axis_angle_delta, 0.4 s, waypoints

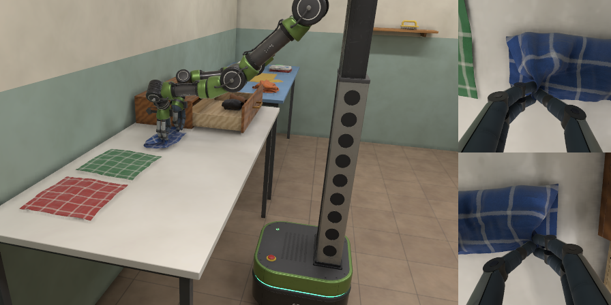R 665 21 50, 0 0 -100, -9 -100 0, 0, tips 0 -7 145, 12 6 146, -12 4 146. L 677 168 48, 0 1 -100, -9 -100 -1, 0, tips 0 7 145, 12 -5 147, -12 -4 147. Base. Camera 23 1727 642, 20 -91 -37, -97 -23 3

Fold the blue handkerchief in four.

right position: -1.2 0.3 -1.6; thumb: 0.0 1.0 -0.5; index: 0.0 -0.8 -0.4; middle: 0.0 -0.7 -0.3
left position: -1.1 0.3 -1.5; rotation: -0.76 -0.65 0.04 0.3; gripper: 0.0; thumb: 0.0 -1.3 -0.6; index: 0.0 1.1 -0.5; middle: 0.0 1.0 -0.5
base: 0.0 0.0 0.0
